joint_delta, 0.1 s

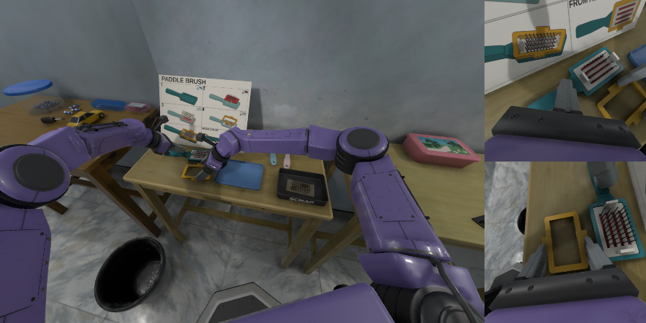R joints 103 23 68 85 107 43 -33, 578 51 19, 20 61 -77, 95 -31 1, 71. L joints 119 7 11 59 47 -54 109, 707 133 33, 32 -57 -75, -88 -48 -1, 0. Torso joints 542. Base. Head -12 46. Camera 124 -18 510, 68 -14 -72, -21 -98 0

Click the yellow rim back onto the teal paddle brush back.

R498496503489504508491490 L476492496479497492510500 T499 B500500500
